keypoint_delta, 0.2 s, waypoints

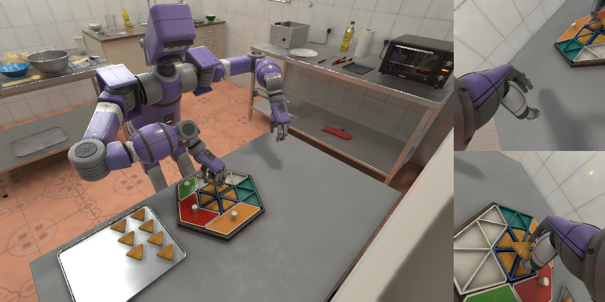R -38 641 626, -5 99 -13, 94 0 -35, 28, tips 15 17 124, 15 75 126, 6 45 66, -11 42 59. L 226 594 877, 0 100 0, -36 0 93, 50, tips 15 -15 125, 24 -79 126, 7 -79 125, -10 -40 66. Base. Camera 1602, 1 62 79, 100 -2 0

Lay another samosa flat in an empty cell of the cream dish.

R532501546510498483482498493t500505500i500496499m500499501r500500500 L500499501501500495498500504t500500500i500500500m500500500r500499500 B500501500
